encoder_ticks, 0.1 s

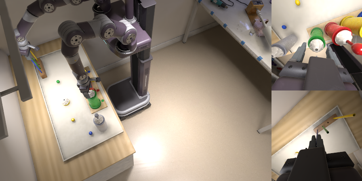R joints -1 75 2 51 -9 41 33, 657 -201 1050, 19 -10 -98, -44 -90 0, 7. L joints 9 49 11 118 0 2 -38, 376 241 1023, 0 0 -100, -49 -87 0, 71. Torso joints 941. Base. Camera 362 883 2101, -22 -42 -88, -89 46 0
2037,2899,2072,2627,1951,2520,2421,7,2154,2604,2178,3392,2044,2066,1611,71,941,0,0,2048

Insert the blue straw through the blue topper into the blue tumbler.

2034,2805,2098,2712,1949,2486,2415,4,2134,2541,2152,3410,2056,2131,1629,71,941,0,0,2048
